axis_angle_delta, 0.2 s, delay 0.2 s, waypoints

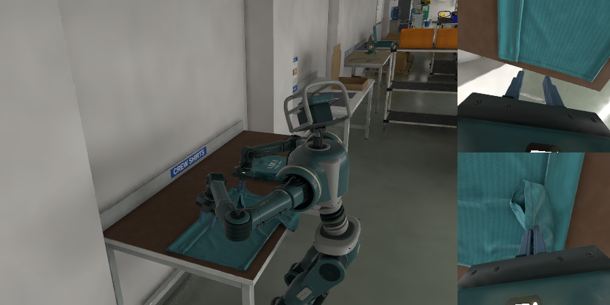R 470 -166 886, 15 21 -97, 94 28 21, 3. L 405 300 973, 26 0 -96, -96 3 -26, 40. Base. Camera -334 1490 1829, 43 -83 -37, -89 -44 -5

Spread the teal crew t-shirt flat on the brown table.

right position: -0.9 -0.4 -0.5; rotation: 0.46 -0.73 0.50 5.7; gripper: 0.6
left position: 0.0 0.0 0.0
base: 0.0 0.0 0.0
